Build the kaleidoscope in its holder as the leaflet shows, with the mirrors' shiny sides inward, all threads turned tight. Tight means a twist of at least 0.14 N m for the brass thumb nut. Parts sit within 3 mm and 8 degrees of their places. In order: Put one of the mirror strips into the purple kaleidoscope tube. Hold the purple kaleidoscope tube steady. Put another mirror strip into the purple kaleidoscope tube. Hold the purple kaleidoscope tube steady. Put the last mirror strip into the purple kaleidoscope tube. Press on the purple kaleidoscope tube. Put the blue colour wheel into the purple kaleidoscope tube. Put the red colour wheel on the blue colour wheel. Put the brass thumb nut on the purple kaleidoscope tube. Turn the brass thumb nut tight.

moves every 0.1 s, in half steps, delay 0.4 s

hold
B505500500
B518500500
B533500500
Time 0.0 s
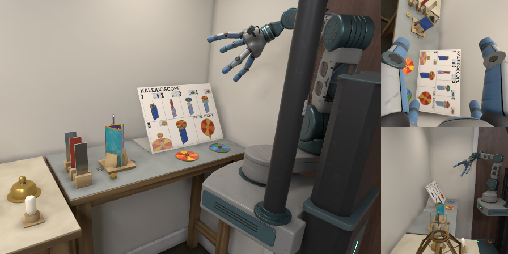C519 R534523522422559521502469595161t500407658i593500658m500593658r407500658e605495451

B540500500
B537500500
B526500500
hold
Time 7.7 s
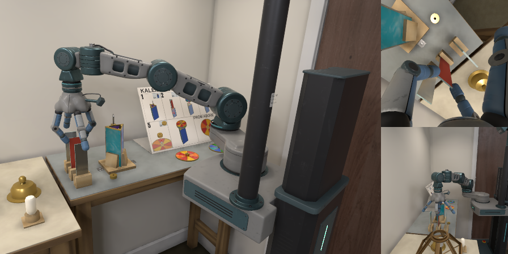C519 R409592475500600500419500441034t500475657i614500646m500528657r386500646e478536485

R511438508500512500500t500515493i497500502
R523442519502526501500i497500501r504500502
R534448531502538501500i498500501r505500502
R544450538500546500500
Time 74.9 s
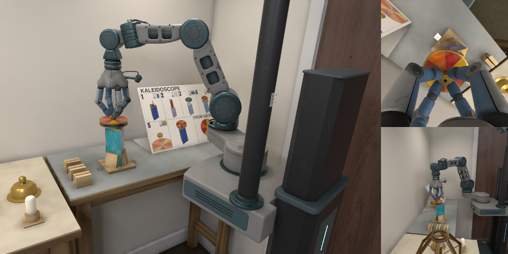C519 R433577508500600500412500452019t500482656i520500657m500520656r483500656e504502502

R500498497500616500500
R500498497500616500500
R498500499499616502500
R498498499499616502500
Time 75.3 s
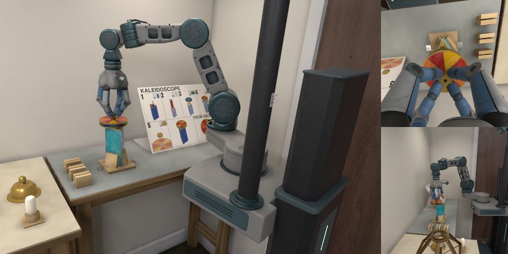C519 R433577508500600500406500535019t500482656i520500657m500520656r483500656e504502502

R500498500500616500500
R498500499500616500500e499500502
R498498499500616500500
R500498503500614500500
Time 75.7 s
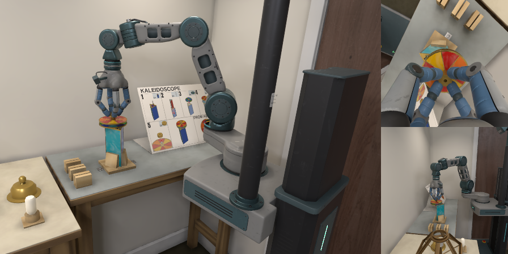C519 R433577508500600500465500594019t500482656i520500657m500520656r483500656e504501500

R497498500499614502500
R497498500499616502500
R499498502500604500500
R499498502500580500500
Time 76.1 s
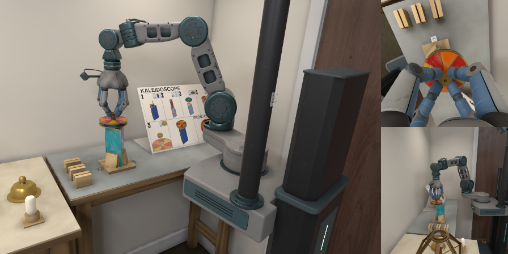C519 R433577508500600500548500588019t500482656i520500657m500520656r483500656e503500500

R500498500500550500500i480499489r518499490
R500498500500522500500i480499489r518499490
R500498500t500509496i483499492m501483492r515499492
Rt500507497i486499494m501486494r512499494
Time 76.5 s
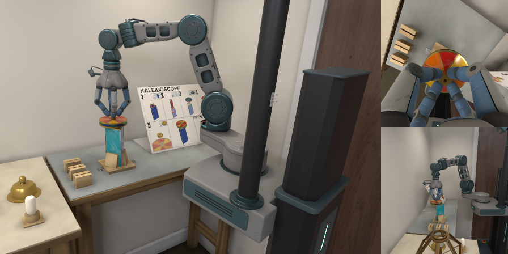C519 R432577508500600500596500529019t500482656i520500657m500520656r483500656e503499499

Ri486498494m501486493r512498494
Ri486498493m501486493r512498494
Ri486498493m501486493r512498494
Ri486498493m501486493r512498494
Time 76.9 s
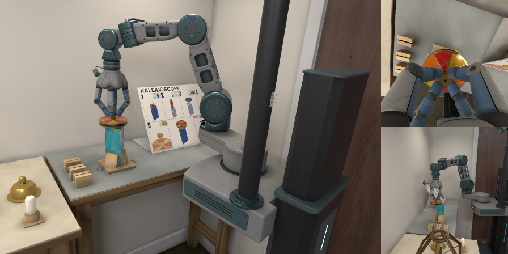C519 R432577508500600500599500513019t500482656i520500657m500520656r483500656e503499498

Ri486498493m501486493r512498494
Ri486498493m501486493r512498494
Ri486498493m501486493r512498494
Ri486498493m501486493r512498494
Rt500506498i489498495m501489495r509499496
R498498499500494500500t500502499i496499498m500496498r503499498
R498498499500482500500t500499500i501500500m500501500r499500500
R500498500500442500500t500497500i503500500m500503500r497500500
R501498498500404500500t500495500i505500500m500505500r495500500
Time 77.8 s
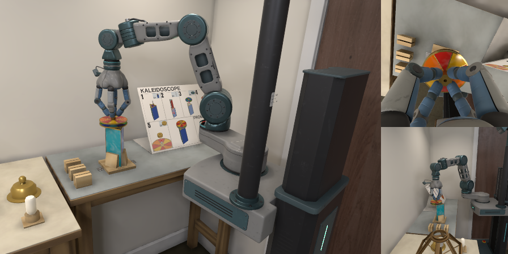C519 R432577508500600500599500513019t500482657i520500657m500520657r482500656e503499498

R501500498500384500500t500493500i506500500m500506500r493500500
R501500498500380500500i504500500m500505500
R502500501500380500500i502500500e505508511
R503500500500380500500m500500501
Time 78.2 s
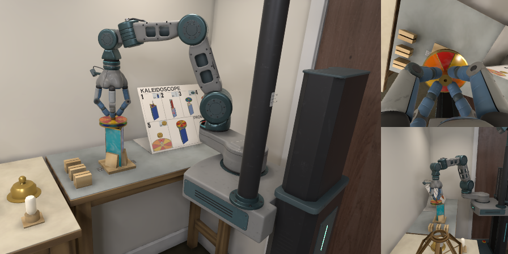C519 R432577508500600500595500533023t500480657i522500658m500522657r480500657e503499499

R504500501500380500500m500499500
R501500498500380500500
R502500501500382500500
R502500501500380500500
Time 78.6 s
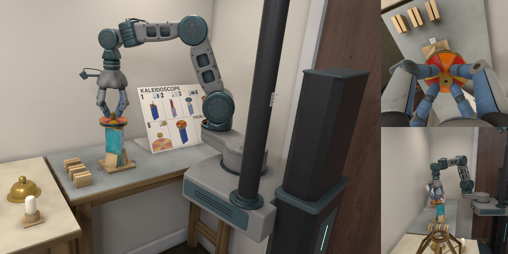C519 R432577508500600500536500593036t500474657i527500657m500528657r474500657e503500500

R502500501500380500500
R500500503501380498500
R499500502501380498500
R500500500500382500500
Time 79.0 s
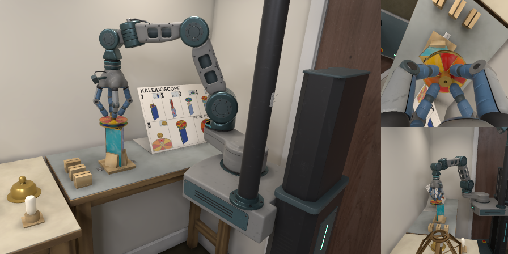C519 R433577508500600500451500587035t500473657i527500657m500527658r474500657e504501501

R500500500500382500500e501510508
R500500503500380500500
R500500503500380500500
R497500500500380500500
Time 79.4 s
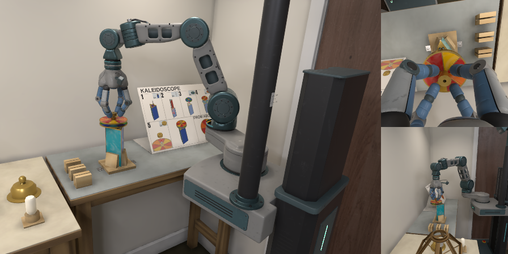C519 R433577508500600500401500516035t500473657i527500657m500527657r474500657e504501501

R498500499500380500500
R500500500500380500500
R499500502502382501500
R497500500502382501500
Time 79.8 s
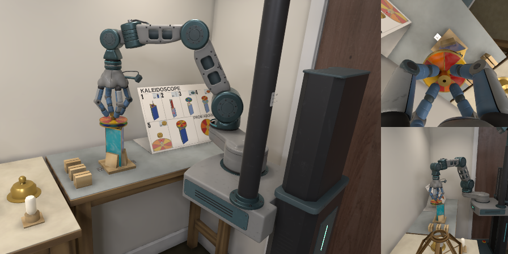C519 R433577508500600500425500434035t500473657i527500657m500527657r474500657e505503503

R498500499500380500500
R498500499500380500500
R500498500500382500500
R501498498502390501500
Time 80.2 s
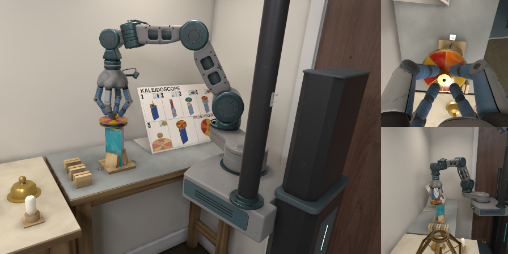C519 R433577508500600500503500400035t500473657i527500657m500527657r474500657e504503503

R501500498502430501500
R500500500500474500500
hold
hold
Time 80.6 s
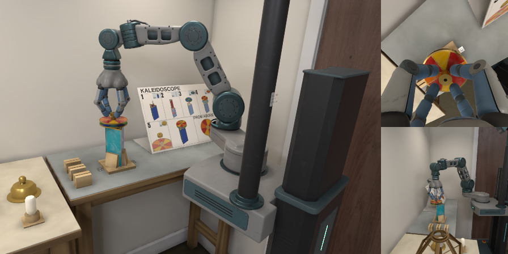C519 R432577508500600500572500431035t500473657i527500657m500527657r474500657e504504503

hold
hold
R500500500500502500500t500510501i489500500m500489500r510500501
Rt500502499i495500498m500495498r504500499
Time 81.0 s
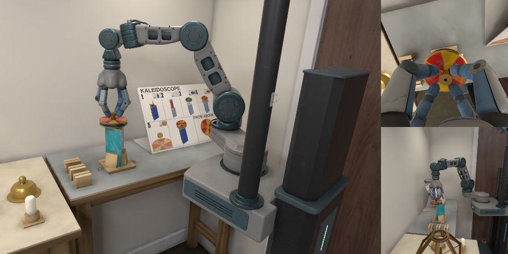C519 R432577508500600500594500467035t500473657i527500657m500527657r474500657e504504503

R500500500500502500500t500503500i496500500m500496500r503500500
R500500500500504500500t500503500i499500500m500499500r503500500
R500500500500504500500t500507499i490500497m500491497r509500497
R500500500500512500500t500512495i482500492m500483492r517500492
R500500500500550500500t500511494i481500490m500481491r517500491e502506501
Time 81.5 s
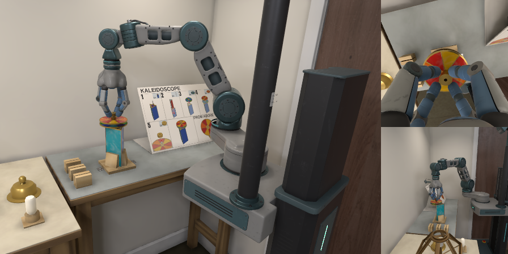C519 R432577508500600500594500466024t500479658i522500658m500522658r479500658e504504503

R500500500500590500500t500509495i484500492m500485492r513500493
R502500501500610500500t500509495i483500491m500483491r515500492
R500500500500616500500t500511494i481500490m500481490r517500491
R501498498500616500500t500512494i480500489r518500490
